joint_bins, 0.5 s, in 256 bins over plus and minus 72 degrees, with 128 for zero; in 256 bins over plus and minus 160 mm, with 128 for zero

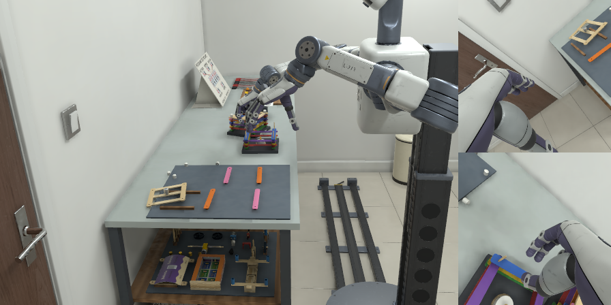R joints 69 70 -80 102 60 -50 36, 577 -368 137, 0 -1 -100, 100 8 0, 24, tips 15 27 125, 24 66 125, 6 66 125, -10 40 66, -22 39 59. L joints 67 106 -40 133 94 -74 33, 374 388 368, 0 0 -100, -100 0 0, 96, tips 15 12 123, 21 -106 124, 4 -106 125, -13 -107 122, -28 -104 102. Torso joints 747. Base. Camera 236 1556 761, 20 -91 -37, -98 -20 -6

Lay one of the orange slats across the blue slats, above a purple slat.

127 115 125 150 106 109 161 62 128 128 128 128 128 128 128 128 128 128 128 128 128 128 128 128 128 128 128 128 128 128 255 128 128 128 128 128 128 128 128 128 128 128 128 128 128 128 128 128 128 128
